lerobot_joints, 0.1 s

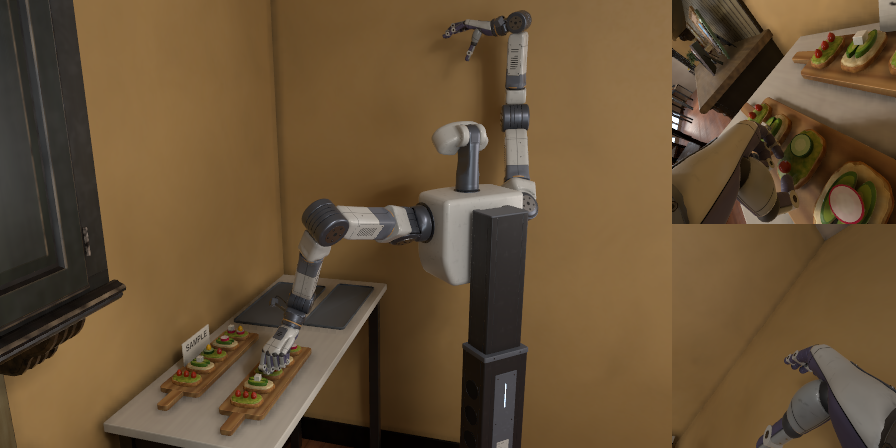R joints 148 19 -29 46 67 -102 11, 376 -179 955, 58 37 -72, 63 36 69, 96, tips 15 -12 123, 21 106 124, 4 106 125, -13 107 122, -28 104 102. L joints 56 121 -117 119 37 -59 146, 72 639 34, 0 0 -100, 44 -90 0, 13, tips 17 -27 107, 17 -66 108, 6 -44 72, -10 -41 61, -22 -40 56. Torso joints 782. Base. Camera -1402 1080 871, 89 -39 -25, -41 -91 -2
{"right_j1.pos": 147.7, "right_j2.pos": 19.0, "right_j3.pos": -29.2, "right_j4.pos": 46.5, "right_j5.pos": 67.5, "right_j6.pos": -102.2, "right_j7.pos": 10.9, "right_grip.pos": 100, "right_thumb_x.pos": 14.9, "right_thumb_y.pos": -12.0, "right_thumb_z.pos": 123.1, "right_index_x.pos": 21.1, "right_index_y.pos": 105.6, "right_index_z.pos": 124.2, "right_middle_x.pos": 3.9, "right_middle_y.pos": 106.3, "right_middle_z.pos": 125.3, "right_ring_x.pos": -12.5, "right_ring_y.pos": 106.7, "right_ring_z.pos": 121.6, "right_little_x.pos": -28.1, "right_little_y.pos": 104.4, "right_little_z.pos": 102.2, "left_j1.pos": 56.5, "left_j2.pos": 120.5, "left_j3.pos": -117.1, "left_j4.pos": 118.9, "left_j5.pos": 36.9, "left_j6.pos": -58.9, "left_j7.pos": 145.9, "left_grip.pos": 14, "left_thumb_x.pos": 17.2, "left_thumb_y.pos": -27.0, "left_thumb_z.pos": 106.7, "left_index_x.pos": 17.4, "left_index_y.pos": -66.2, "left_index_z.pos": 107.9, "left_middle_x.pos": 6.1, "left_middle_y.pos": -43.6, "left_middle_z.pos": 71.5, "left_ring_x.pos": -9.6, "left_ring_y.pos": -40.8, "left_ring_z.pos": 61.2, "left_little_x.pos": -21.9, "left_little_y.pos": -40.1, "left_little_z.pos": 56.1, "t1.pos": 781.6, "forward.pos": 0.0, "left.pos": 0.0, "turn_left.pos": 0.0}

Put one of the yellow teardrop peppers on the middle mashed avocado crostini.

{"right_j1.pos": 147.7, "right_j2.pos": 19.0, "right_j3.pos": -29.2, "right_j4.pos": 46.5, "right_j5.pos": 67.5, "right_j6.pos": -102.2, "right_j7.pos": 10.9, "right_grip.pos": 100, "right_thumb_x.pos": 14.9, "right_thumb_y.pos": -12.0, "right_thumb_z.pos": 123.1, "right_index_x.pos": 21.1, "right_index_y.pos": 105.6, "right_index_z.pos": 124.3, "right_middle_x.pos": 3.9, "right_middle_y.pos": 106.3, "right_middle_z.pos": 125.3, "right_ring_x.pos": -12.6, "right_ring_y.pos": 106.7, "right_ring_z.pos": 121.6, "right_little_x.pos": -28.1, "right_little_y.pos": 104.3, "right_little_z.pos": 102.2, "left_j1.pos": 56.1, "left_j2.pos": 121.4, "left_j3.pos": -116.1, "left_j4.pos": 119.5, "left_j5.pos": 37.4, "left_j6.pos": -59.2, "left_j7.pos": 145.1, "left_grip.pos": 14, "left_thumb_x.pos": 17.0, "left_thumb_y.pos": -27.2, "left_thumb_z.pos": 106.6, "left_index_x.pos": 17.5, "left_index_y.pos": -65.8, "left_index_z.pos": 107.8, "left_middle_x.pos": 6.1, "left_middle_y.pos": -43.7, "left_middle_z.pos": 73.8, "left_ring_x.pos": -9.6, "left_ring_y.pos": -40.9, "left_ring_z.pos": 62.6, "left_little_x.pos": -21.9, "left_little_y.pos": -39.9, "left_little_z.pos": 57.1, "t1.pos": 781.6, "forward.pos": 0.1, "left.pos": 0.0, "turn_left.pos": 0.0}
